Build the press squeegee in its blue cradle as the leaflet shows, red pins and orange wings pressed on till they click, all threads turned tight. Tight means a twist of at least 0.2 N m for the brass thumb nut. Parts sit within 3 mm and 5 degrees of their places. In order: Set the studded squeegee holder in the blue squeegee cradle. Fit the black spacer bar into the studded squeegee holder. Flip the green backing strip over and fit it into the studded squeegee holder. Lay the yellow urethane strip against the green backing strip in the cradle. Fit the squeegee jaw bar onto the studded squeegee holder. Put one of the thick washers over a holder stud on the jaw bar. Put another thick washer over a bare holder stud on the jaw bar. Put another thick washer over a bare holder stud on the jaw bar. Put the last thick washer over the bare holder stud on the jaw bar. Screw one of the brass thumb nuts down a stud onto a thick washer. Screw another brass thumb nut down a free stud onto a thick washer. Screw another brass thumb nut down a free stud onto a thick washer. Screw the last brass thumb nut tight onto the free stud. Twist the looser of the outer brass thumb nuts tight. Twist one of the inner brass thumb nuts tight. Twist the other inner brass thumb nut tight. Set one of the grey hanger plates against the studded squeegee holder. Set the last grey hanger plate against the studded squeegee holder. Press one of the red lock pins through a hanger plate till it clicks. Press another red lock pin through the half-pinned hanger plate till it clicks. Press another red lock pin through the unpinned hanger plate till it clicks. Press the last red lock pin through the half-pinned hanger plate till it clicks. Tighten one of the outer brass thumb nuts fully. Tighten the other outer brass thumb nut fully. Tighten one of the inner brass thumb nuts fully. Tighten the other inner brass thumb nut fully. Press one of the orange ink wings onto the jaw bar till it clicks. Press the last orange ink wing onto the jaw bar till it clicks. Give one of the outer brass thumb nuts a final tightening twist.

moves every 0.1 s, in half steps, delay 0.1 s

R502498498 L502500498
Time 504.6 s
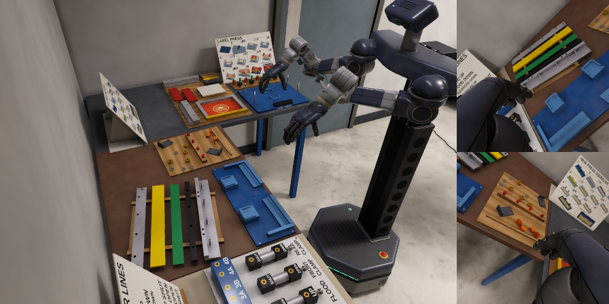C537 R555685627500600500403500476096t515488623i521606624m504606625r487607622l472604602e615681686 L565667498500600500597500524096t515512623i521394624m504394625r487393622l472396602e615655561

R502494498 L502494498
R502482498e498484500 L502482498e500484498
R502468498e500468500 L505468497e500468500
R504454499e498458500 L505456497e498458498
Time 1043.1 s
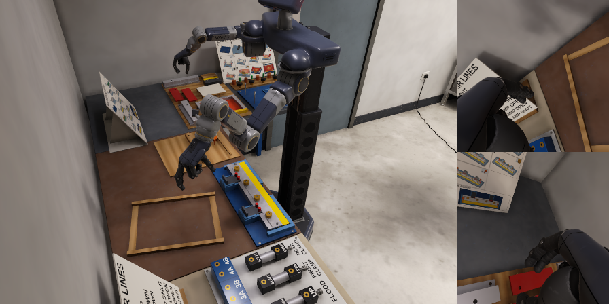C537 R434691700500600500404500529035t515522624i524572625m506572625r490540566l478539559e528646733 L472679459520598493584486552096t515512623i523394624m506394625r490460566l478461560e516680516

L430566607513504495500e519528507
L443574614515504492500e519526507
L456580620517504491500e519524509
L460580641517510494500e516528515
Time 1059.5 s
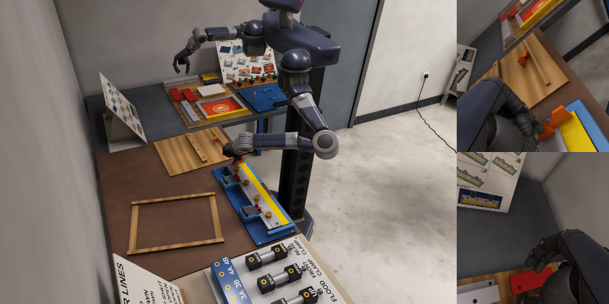C537 R434691701500600500404500529035t515522624i524572625m506572625r490540566l478539559e528646733 L507736552495599511540512409000t521456580i518455623m506456574r490460566l477461560e588676496

hold
L507508493i499495501
L507494493
L504480496i499496501
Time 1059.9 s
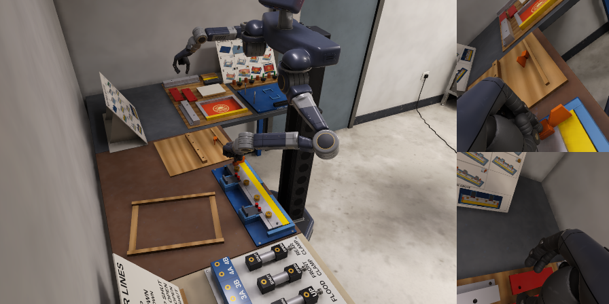C537 R434692701500600500404500529035t515522624i524572625m506572625r490540566l478539559e528647733 L507736552495599510540511409000t521456580i517453624m506456574r490460566l477461560e588676496

L501470499
L504480501i500498501
L504492501
Li500499500
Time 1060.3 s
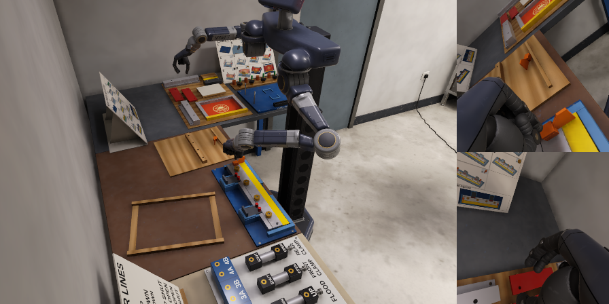C537 R434691700500600500404500529035t515522624i524572625m506572625r490540566l478539559e528646733 L507732551496599510540510409000t521456580i517452625m506456574r490460566l477461560e588674495

Li500501500
Li499500500
Lt499500507i499492502m500500504
Lt498507528i500475504m499498520
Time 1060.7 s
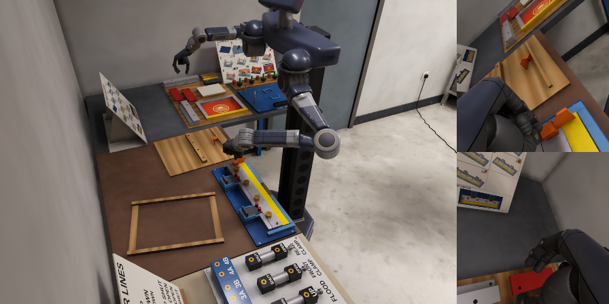C537 R434691700500600500404500529035t515522624i524572625m506572625r490540566l478539559e528646733 L507732551496599510540510409000t521456580i517451625m506456575r490460566l477461560e588674495

Lt496531543i502458503m498477542l501500500
Lt495549535i504451499m499445545
Lt496548516i506467497m501447529l501500500
Lt498527501i505484497m502464508
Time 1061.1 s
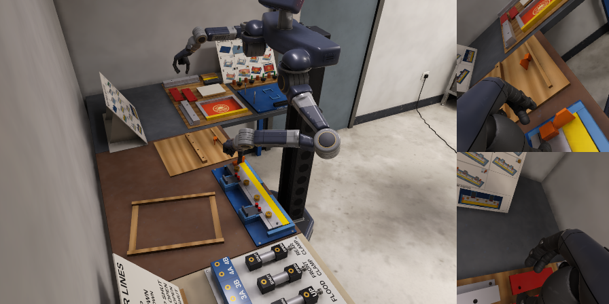C537 R434691700500600500404500529035t515522624i524572625m506572625r490540566l478539559e528646733 L507732551496599510540510409062t516492625i519408628m504422623r490460566l478461560e588674495

Lt500511498i503491498m501483500
Lt500505499
Lm500495500
hold
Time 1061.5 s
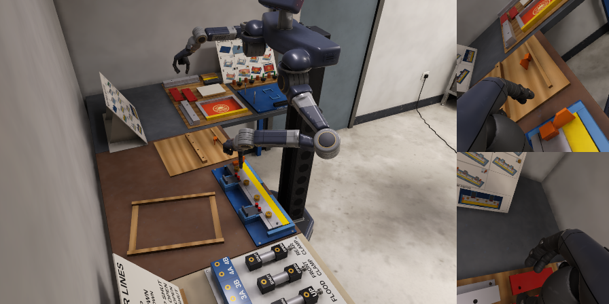C537 R434691700500600500404500529035t515522624i524572625m506572625r490540566l478539559e528646733 L507732551496599510540510409096t515512623i523397625m506395626r490460566l478461560e588674495

L501500501500502500500t500494501i501503500m500503499
L498494511500510500500t500486501i501511500m500511499
L492488523500520500500t500485501m500512500
L486488536500534500500i500507499m500513501
L483492547500544500500i500508499m500513500e405502482
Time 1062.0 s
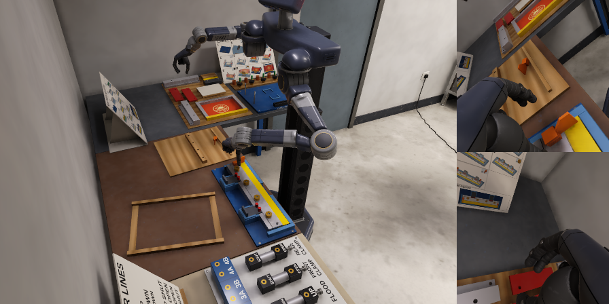C537 R434691700500600500404500529035t515522624i524572625m506572625r490540566l478539559e528646733 L507731553496599510535510407086t515504624i524405627m506401625r490460566l478461560e584674494

L478494556500552500500i500512500m500512500e386502486
L476496560501556501500t499499498i500511500m500512500e376506501
L476498563501558501500t500491499i500512500m500512500e372504514
L478500564500558500500t500488500i500512500m500512500
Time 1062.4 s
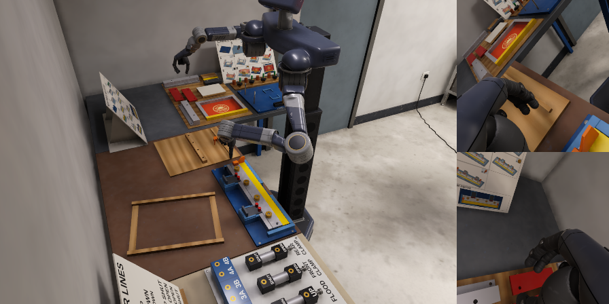C537 R434691700500600500404500529035t515522624i524572625m506572625r490540566l478539559e528646733 L501729565501599511495511401062t515496624i524419625m506419625r490460566l478461560e559675491

L478502564499558501500t500488500i500510500m500505500
L476502563501558501500t500489500m500505500
L476502563501558501500t500493500i500501500m500501500e382490564
L478502564500558500500t501488498i499508498m500509498r500500498l501500499e385484576
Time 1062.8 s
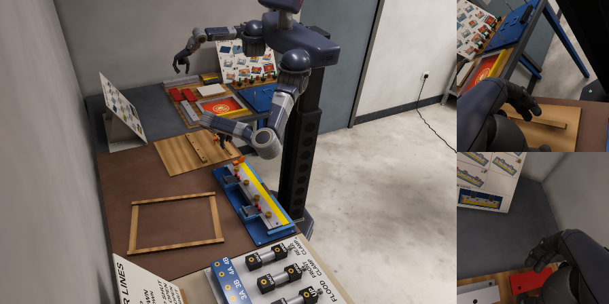C537 R434691700500600500404500529035t515522624i524572625m506572625r490540566l478539559e528646733 L496729579505599509452511413037t515482624i524431626m506429625r490460566l478461560e531675500

L478504564499558501500t500499500i500501500m500501500r500500499l501500500e395484588
L476504563500558503500t500491498i499505499m500505498e407484599
L476506563501558501500t502474492i499511497m500511496r500500498l500499498e418484607
L479508563500558500500t500497500i500501500m500501500r500500501l499500500e429482617
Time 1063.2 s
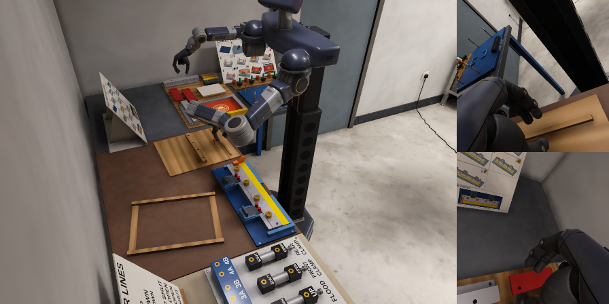C537 R434691700500600500404500529035t515522624i524572625m506572625r490540566l478539559e528646733 L490730593508599506419510442026t516475624i523434625m506434625r490460565l479461559e508672519

L479508563500558500500t499508502i501494501m500494502r500500501l500500501e440480625
L478510562500558503500
L480512556500552503500t499508502
L484516546501544501500
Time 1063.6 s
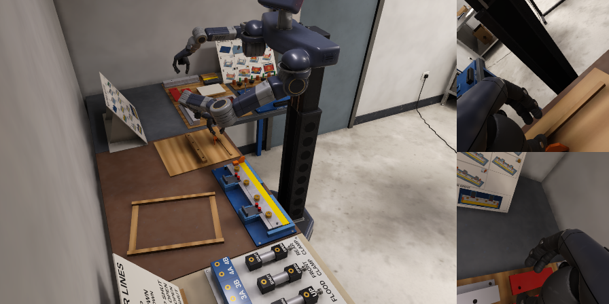C537 R434691701500600500404500529035t515522624i524572625m506572625r490540566l478539559e528646733 L485733607510599502402511483024t515472624i524433625m506433625r490460566l479461560e495668545

L492524529501526501500
L498528511499512501500
L500520500
hold
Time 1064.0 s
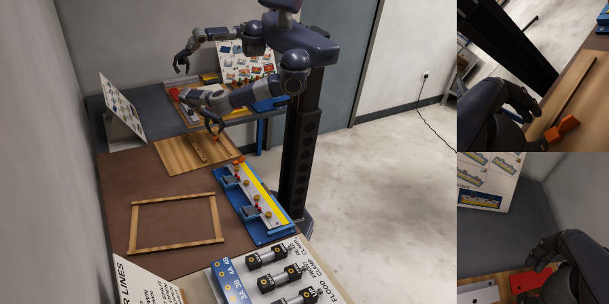C537 R434691701500600500404500529035t515522624i524572625m506572625r490540566l478539559e528646733 L482737614511599500401511505028t515475624i524432625m506432625r490460566l479461560e494668563

hold
hold
L503510497501498501500
L504520496
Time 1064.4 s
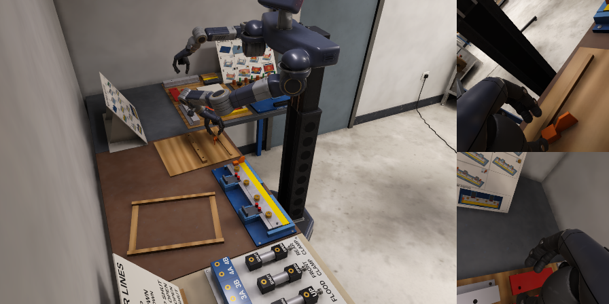C537 R434691700500600500404500529035t515522624i524572625m506572625r490540566l478539559e528646733 L482738614510599499401510505028t515475624i524432625m506432625r490460566l479461560e494668563

L504524496
L503520497
L504518498
L504516498e502500510
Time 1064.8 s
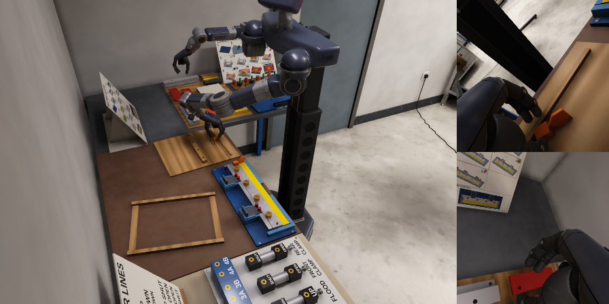C537 R434691700500600500404500529035t515522624i524572625m506572625r490540566l478539559e528646733 L482743614510600500401510505028t515475624i524432625m506432625r490460566l479461560e495670564

L503510500
hold
hold
Lt500495500i500503500m500504500
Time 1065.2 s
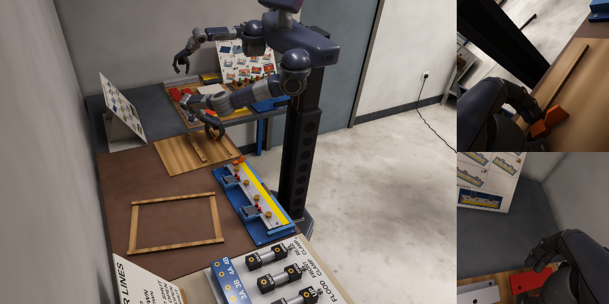C537 R434691700500600500404500529035t515522624i524572625m506572625r490540566l478539559e528646733 L482746614510600500401510505028t515475624i524432625m506431625r490460566l479461560e495670565

Lt500494500i500504500
Lm500505500
Lt500495500i500504500m500504500
Lt500495500i500504500m500504500
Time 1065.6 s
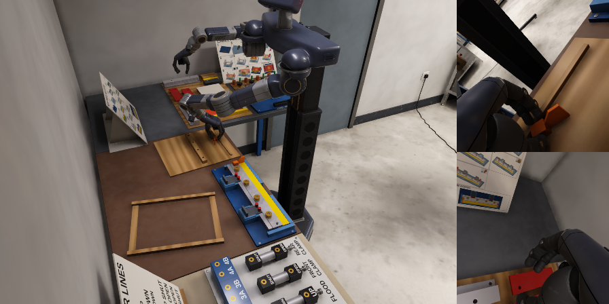C537 R434691700500600500404500529035t515522624i524572625m506572625r490540566l478539559e528646733 L482745614510599500401510505019t515470625i524435625m506436625r490460566l479461560e495670565

Lt500501500i500504500m500504500
Li500505500m500504500
Lt500495499i499501500m500501500
Lt501490497i499501499m500501499r500500498l500500498
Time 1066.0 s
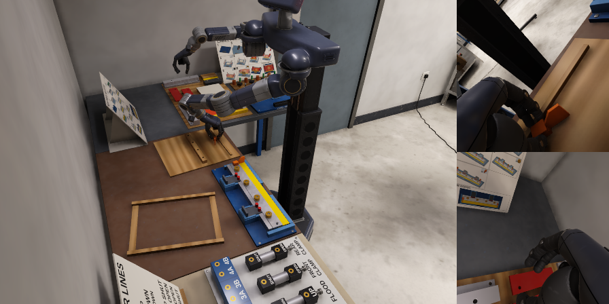C537 R434691700500600500404500529035t515522624i524572625m506572625r490540566l478539559e528646733 L482745614510599500401510505017t515470625i524438626m506439625r490460566l479461560e495670565

Lt501490498m500500499r500500497
Li500502499m500502499l501500497
Li500504499r500500497
Lr500500497l501500497
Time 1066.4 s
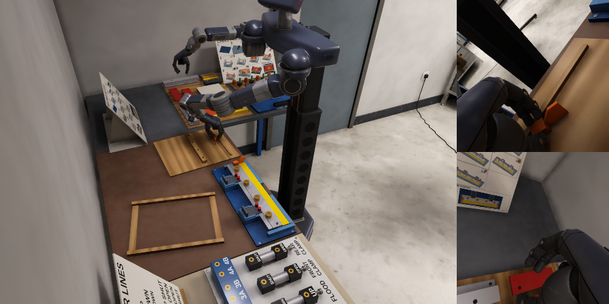C537 R434691700500600500404500529035t515522624i524572625m506572625r490540566l478539559e528646733 L482745614510600500401510505015t515467624i524437625m506438625r490460563l479461557e495670565

Lt500493498r500500497
hold
Lr500499498l500499499
L497500497
L493500496
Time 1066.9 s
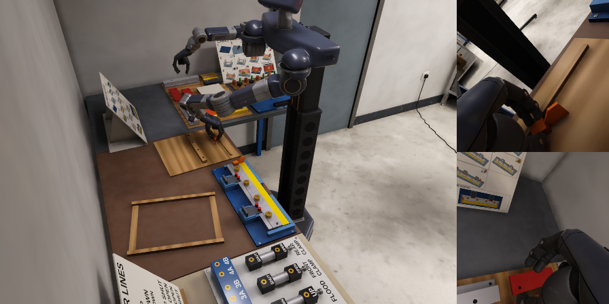C537 R434691700500600500404500529035t515522624i524572625m506572625r490540566l478539559e528646733 L482745614510600500401510505015t515467625i524437625m506438625r490460560l479461555e495670565

L489500495
L489500495
L489500495
L490500496
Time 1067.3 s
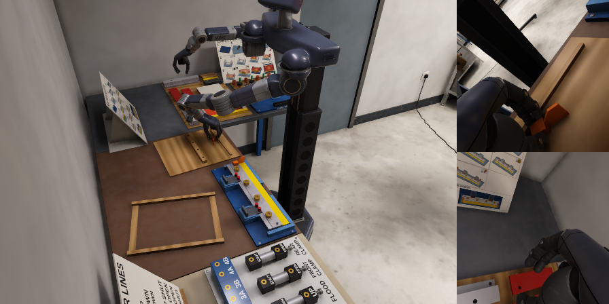C537 R434691700500600500404500529035t515522624i524572625m506572625r490540566l478539559e528646733 L479746613510599500401510505014t515467624i524437625m506438625r490459559l479460554e495670567

L494500497
Lt500495499i499502500
Lt500499500i500501500m500501500
Lt500501500i500499500m500499500
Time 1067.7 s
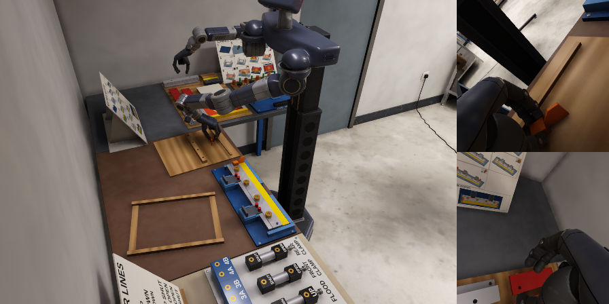C537 R434691700500600500404500529035t515522624i524572625m506572625r490540566l478539559e528646733 L478746613510599500401510505015t515467624i524437626m506438625r490459559l479460554e496670569

Lt500502500i500498500m500498500
Lt500503500i500497500m500497500
Lt500505500i500496500m500496500
Lt500506500m500496500r500500502l500500502
Lr500501504l500500503
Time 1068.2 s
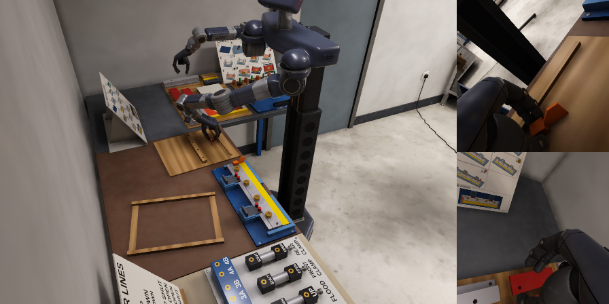C537 R434691700500600500404500529035t515522624i524572625m506572625r490540566l478539559e528646733 L477746613510600500401510505021t515470625i524434626m506434625r490459559l479460554e496670569

Lr500501504
Lr500500504
Lr500500502l500500502
Lr500500502
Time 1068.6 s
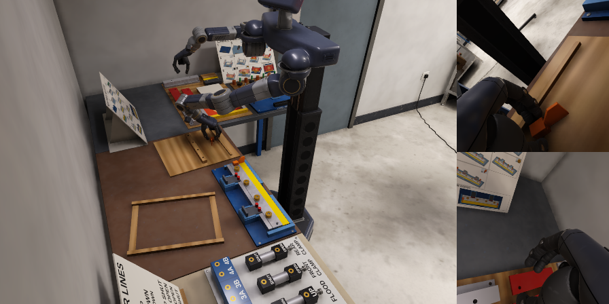C537 R434691700500600500404500529035t515522624i524572625m506572625r490540566l478539559e528646733 L477746613510600500401510505028t514475624i524432626m506432625r491460564l479460557e496670569

hold
Ll500501501
hold
hold
hold
L503498497
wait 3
L504500498500496500500
L506502497497492500500t501495500i499505500m500504500
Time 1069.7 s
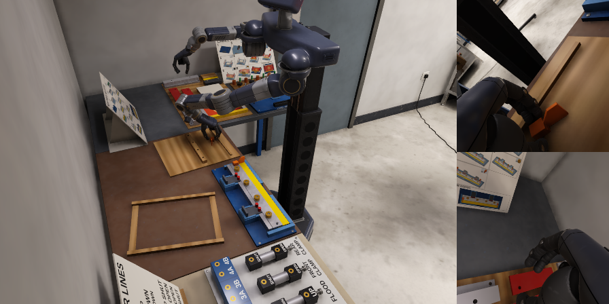C537 R434691700500600500404500529035t515522624i524572625m506572625r490540566l478539559e528646733 L477746612510600500401510504028t514475624i524432626m506432625r491460566l478461559e495670568

L506502497i499506500m500505500
L504500498500498500500t500495500i500506500m500505500
Lt500495500i500506500m500505500
Lt500496500i500506500m500505500
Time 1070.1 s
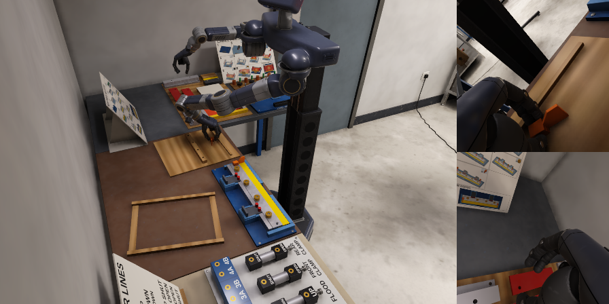C537 R434691700500600500404500529035t515522624i524572625m506572625r490540566l478539559e528646733 L478746612510599499401510501018t515470625i524438626m506437625r491460566l478461559e496670568

Lt500500499i500501500m500505500
Lt500495499i499503499m500502499
Lt501488497i499506498m500504498r499499498l501500498
Lt502481494i499508497m500506496r500500497
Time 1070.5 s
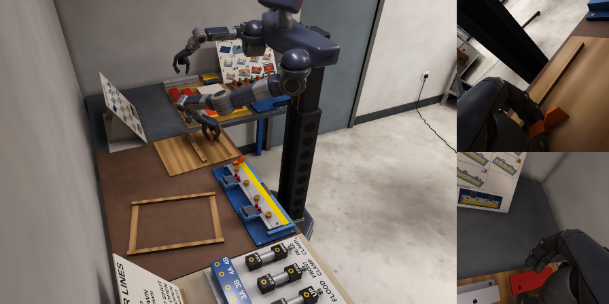C537 R434691700500600500404500529035t515522624i524572625m506572625r490540566l478539559e528646733 L478746612510599499401510501015t515470625i524440626m506439626r491460566l478461559e496670568

Lt502481494i499509497l501499497
Li498510497m499508497r500500497
Lm499509497r500500497l501500498
Ll500500498
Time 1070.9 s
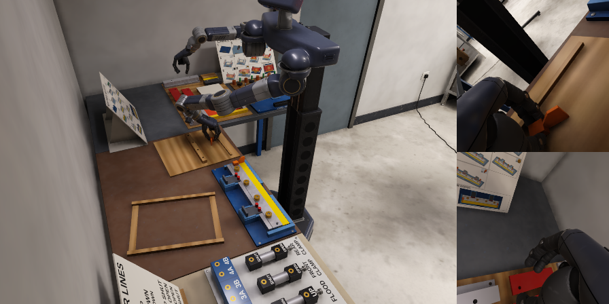C537 R434691700500600500404500529035t515522624i524572625m506572625r490540566l478539559e528646733 L478746612510599499401510501013t515468624i524440626m506439625r490460562l479460556e496670568

Lr500500497l500500498
hold
L503496497r500499497l500499498
L503482497
L505466491500498500500
